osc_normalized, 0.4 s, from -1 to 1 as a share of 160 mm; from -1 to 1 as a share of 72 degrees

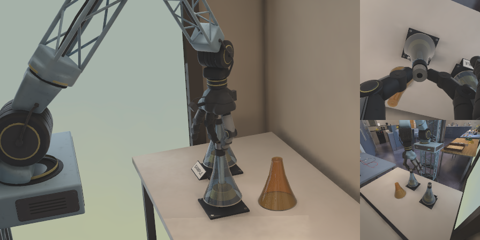R 612 203 226, 0 0 -100, -29 96 0, 20, tips 0 -23 174, 30 98 175, 0 20 176, -30 96 175. Base. Camera 151 -1280 902, 21 91 -36, 97 -25 -7

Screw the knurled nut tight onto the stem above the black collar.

[0.007, -0.006, -0.002, 0.003, 0.001, -0.602, 0.93, 0.000, 0.000, 0.000, 0.000, -0.011, 0.006, 0.000, 0.000, 0.000, 0.000, 0.000, 0.000, 0.000, 0.000, 0.000]
